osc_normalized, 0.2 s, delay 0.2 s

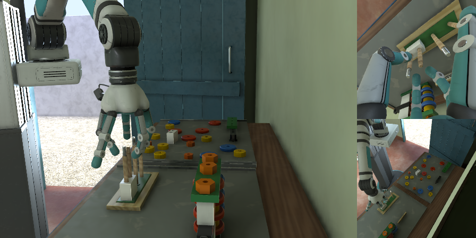R 275 -622 133, 0 0 -100, 92 -39 0, 37, tips 0 -28 146, 101 -33 139, 16 21 146, -16 21 146, -101 -33 139. Base. Camera 213 -1340 358, 24 95 -22, 97 -25 -3

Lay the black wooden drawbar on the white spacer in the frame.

[0.207, 0.190, 0.029, 0.000, 0.000, 0.000, 0.40, 0.000, 0.000, 0.000, 0.019, -0.008, -0.021, 0.003, 0.006, 0.000, 0.000, 0.000, 0.000, -0.019, -0.008, -0.021, 0.000, 0.000, 0.000]
